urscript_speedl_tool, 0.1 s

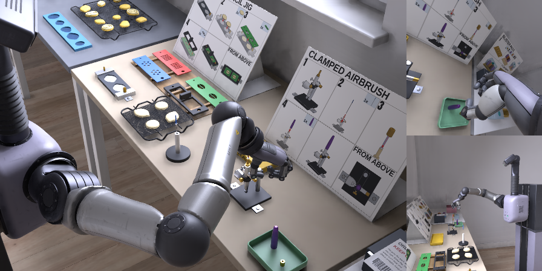R 142 792 880, 0 100 0, 100 0 2, 15, tips 14 19 90, 14 57 91, 5 36 62, -8 34 55. Base. Camera 972, -1 61 80, 100 1 0

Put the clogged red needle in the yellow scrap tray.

speedl(in_tool([0.129, -0.017, -0.002, 0.00, 0.07, -0.66]), a=5)
rq_move(218)
set_thumb([-0.004, 0.018, -0.001])
set_index([0.000, 0.000, 0.000])
set_middle([0.000, 0.000, 0.000])
set_ring([0.000, 0.010, 0.007])
set_base([0.000, 0.000, 0.00])
